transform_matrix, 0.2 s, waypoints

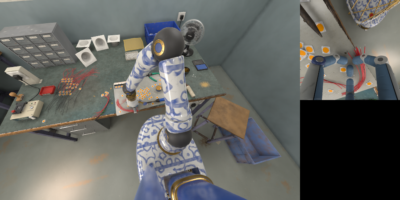R 353 181 770, 0 1 -100, -51 86 0, 14, tips 0 -15 133, 13 8 133, -13 7 132. Base. Camera 4 137 1481, 48 -11 -87, -22 -98 0
matrix: -0.860 -0.510 0.001 0.353 -0.510 0.860 0.006 0.181 -0.004 0.004 -1.000 0.770; gripper: 0.014; thumb: 0.000 -0.015 0.133; index: 0.013 0.008 0.133; middle: -0.013 0.007 0.132
base: 0.000 0.000 0.000

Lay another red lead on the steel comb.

matrix: -0.860 -0.510 0.000 0.353 -0.510 0.860 0.005 0.180 -0.003 0.004 -1.000 0.764; index: 0.013 0.007 0.132; middle: -0.013 0.008 0.132
